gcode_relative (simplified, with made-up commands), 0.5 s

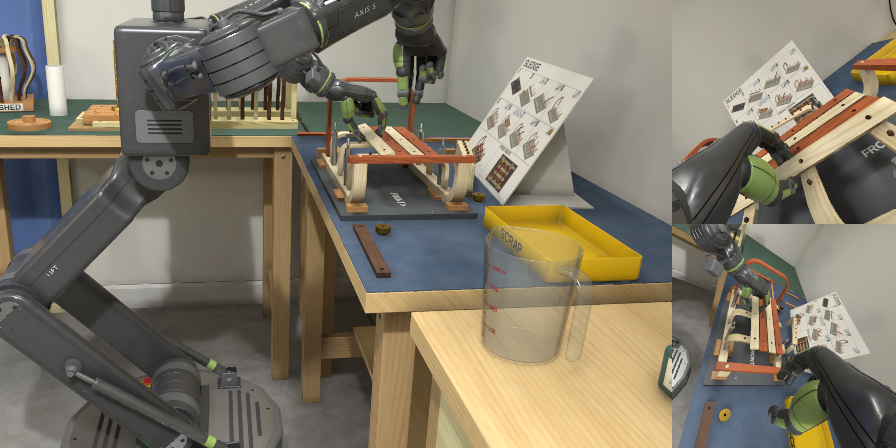R 435 -313 1082, 0 0 -100, 49 87 0, 36, tips 15 21 124, 24 73 125, 6 73 125, -10 40 66, -21 39 60. L 441 2 955, 36 -1 -93, -93 0 -36, 21, tips 15 -28 124, 24 -64 125, 7 -64 126, -10 -42 56, -22 -41 51. Base. Camera 120 -1477 1264, 16 93 -33, 99 -16 4

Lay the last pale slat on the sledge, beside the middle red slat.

T1 G91 G1 X0.0 Y0.0 Z0.0 A0.0 B0.0 C0.0 S36.4
T2 G91 G1 X0.8 Y2.6 Z26.3 A0.1 B0.1 C-0.5 S37.6
T2 M100 (thumb) -1.3 24.7 4.3
T2 M100 (index) 1.2 -15.6 2.0
T2 M100 (middle) 0.9 -17.7 3.1
T2 M100 (ring) 0.2 1.4 3.3
